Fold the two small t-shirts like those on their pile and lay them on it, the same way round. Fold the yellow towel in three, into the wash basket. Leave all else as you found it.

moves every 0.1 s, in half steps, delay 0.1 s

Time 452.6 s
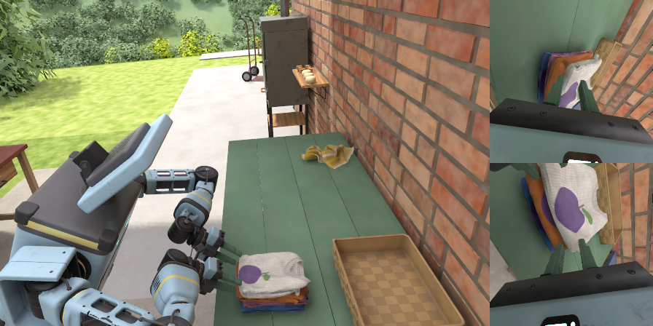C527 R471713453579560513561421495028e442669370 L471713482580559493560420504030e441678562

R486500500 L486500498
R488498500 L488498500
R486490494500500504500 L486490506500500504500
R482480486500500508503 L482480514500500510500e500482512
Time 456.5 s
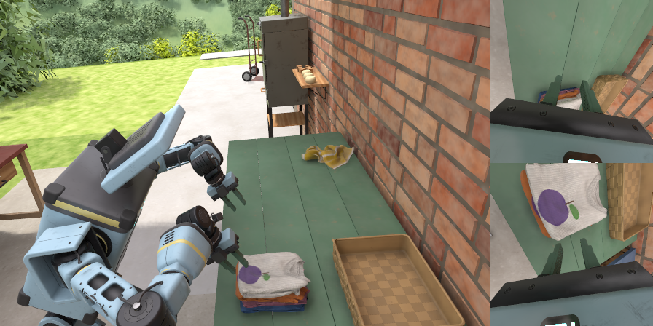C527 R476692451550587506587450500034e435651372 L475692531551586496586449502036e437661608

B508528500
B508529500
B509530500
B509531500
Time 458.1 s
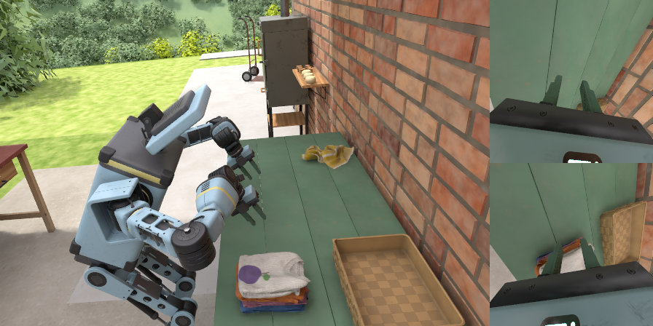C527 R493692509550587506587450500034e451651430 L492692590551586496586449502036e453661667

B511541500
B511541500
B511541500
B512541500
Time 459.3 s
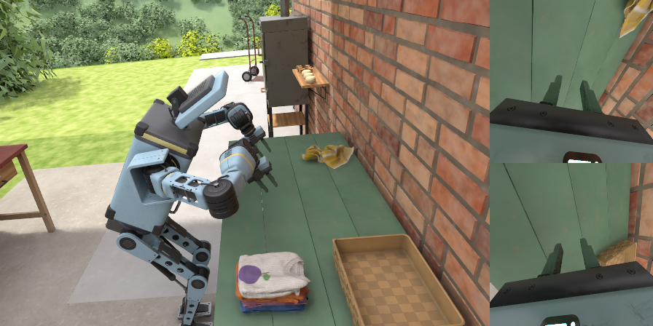C527 R508692563550587506587450500034e466651484 L507692643551586496586449502036e468661720

B511540500
B511540500
B511539500
B510538500
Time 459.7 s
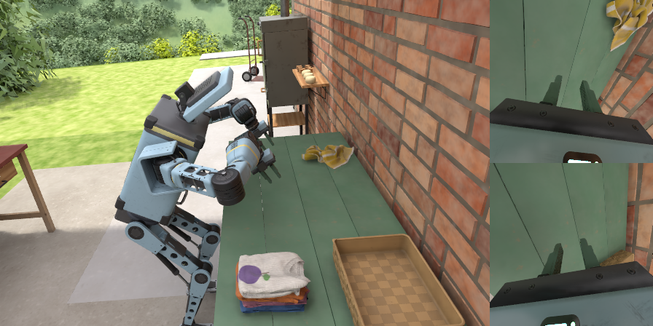C527 R512692578550587506587450500034e471651501 L511692658551586496586449502036e473661738

B510538501
B510537501
B510536500
B510535499
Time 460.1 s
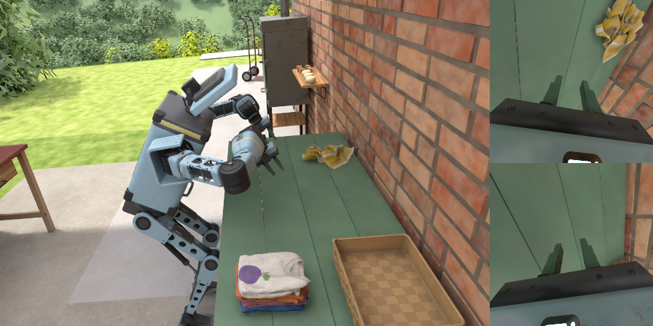C527 R517692597550587506587450500034e475651518 L516692677551586496586449502036e477661754

B510535500
B510534500
B509532500
B509531500
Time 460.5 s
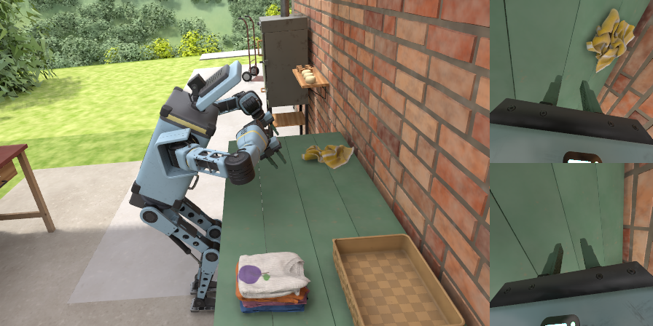C527 R521692612550587506587450500034e480651533 L520692692551586496586449502036e481661769

B508531500
B508530500
B508528500
B508527500
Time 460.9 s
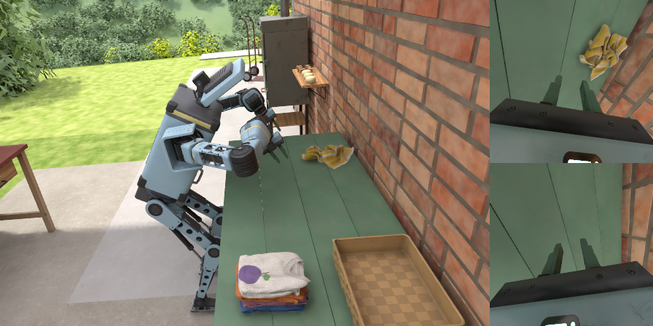C527 R525692626550587506587450500034e483651546 L524692706551586496586449502036e485661783

B507526500
B507524500
B506523500
B506522500
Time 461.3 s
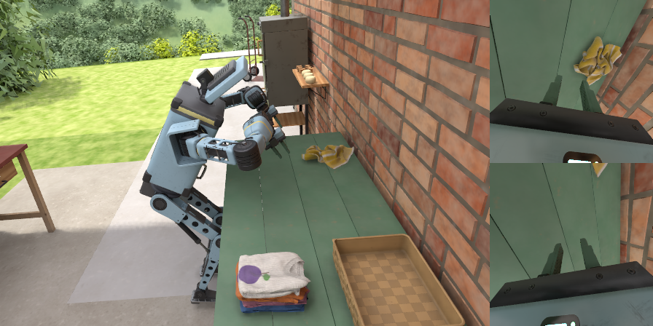C527 R528692637550587506587450500034e486651558 L527692717551586496586449502036e488661794

B506520500
B505519500
B505517500
B504516500
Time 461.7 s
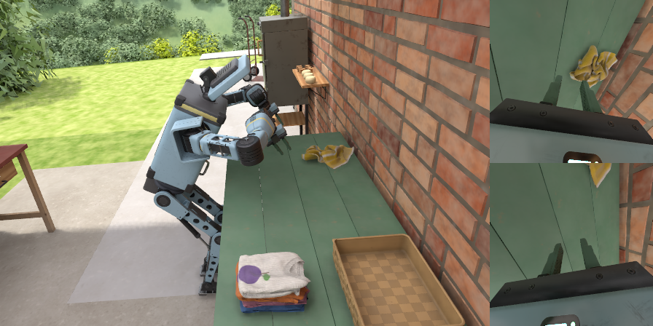C527 R530692645550587506587450500034e489651567 L529692725551586496586449502036e491661803

B504514500
B504513500
B503512500
B503510500
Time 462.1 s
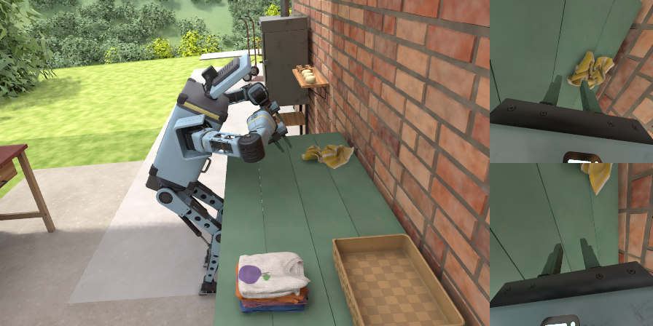C527 R532692652550587506587450500034e491651573 L531692732551586496586449502036e493661809

B502508500
B502506500
B501505500
B501504500
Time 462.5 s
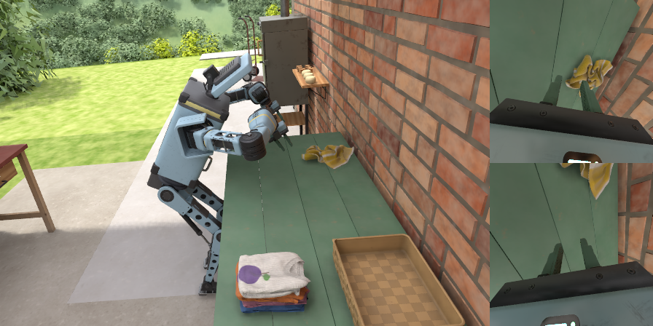C527 R533692656550587506587450500034e492651577 L532692736551586496586449502036e494661813

hold
hold
hold
R512500500502504504500
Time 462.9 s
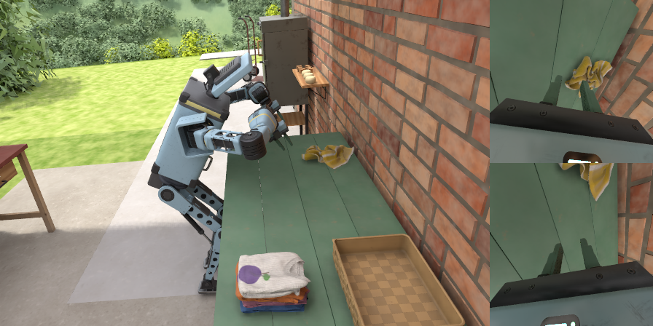C527 R534692657550587506587450500034e492651578 L533692737551586496586449502036e494661814

R524502504504510508503
R538504510506516512500
R548506512508520516500
R552508512508520518500
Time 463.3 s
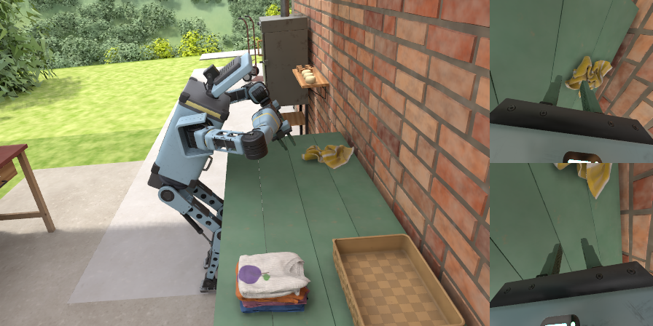C527 R538693658545589505589455492037e494651580 L533692737551586496586449502036e494661814

R552512512508520518500
R552514512510522518500
R552516514510522518500
R552518516508522518500
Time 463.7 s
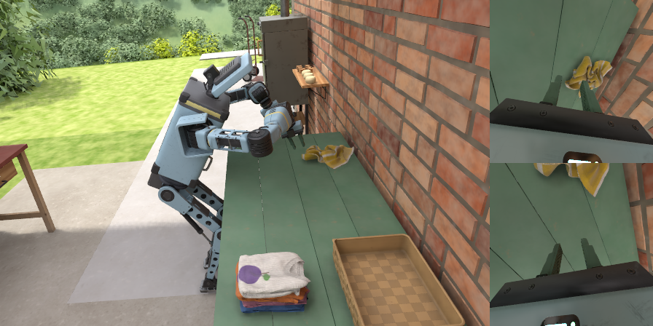C527 R550695661533594505592469475037e500653588 L533692737551586496586449502036e494661814

R550520516508522518500
R550520516508522516500
R550522516508520516503
R548524518510520516500
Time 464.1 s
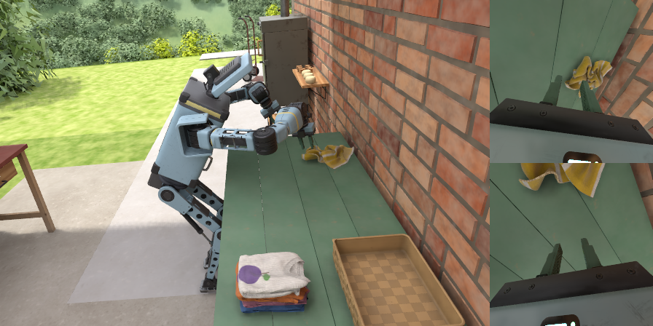C527 R561699664520598507590484459037e506655598 L533692737551586496586449502036e494661814

R548526518510522516500
R548524518508524512500
R550526520506524506500
R548532522506526500500
